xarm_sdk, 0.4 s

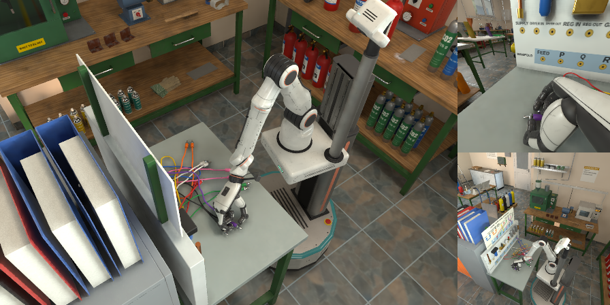R 483 275 7, -11 53 -84, 97 23 2, 11, tips 24 43 154, 25 90 157, 9 62 105, -14 57 93, -30 55 85. Base. Camera 831 952 1409, -26 -58 -77, -92 39 1
arm.set_servo_cartesian([483.0, 275.1, 7.3, 178.5, -32.6, 104.2])
arm.set_gripper_position(71)
arm.move_thumb(24.4, 43.2, 154.4)
arm.move_index(24.7, 90.0, 156.6)
arm.move_middle(8.9, 61.7, 104.9)
arm.move_ring(-14.4, 57.1, 93.4)
arm.move_little(-30.1, 55.1, 84.9)
base.move(0.0, 0.0, 0.0)

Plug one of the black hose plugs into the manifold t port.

arm.set_servo_cartesian([481.9, 271.7, 2.6, 179.8, -34.0, 103.1])
arm.set_gripper_position(73)
arm.move_thumb(24.4, 42.4, 154.7)
arm.move_index(24.5, 89.7, 156.5)
arm.move_middle(8.8, 62.0, 104.7)
arm.move_ring(-13.9, 56.7, 93.8)
arm.move_little(-29.7, 55.6, 84.6)
base.move(0.2, -0.1, 0.0)
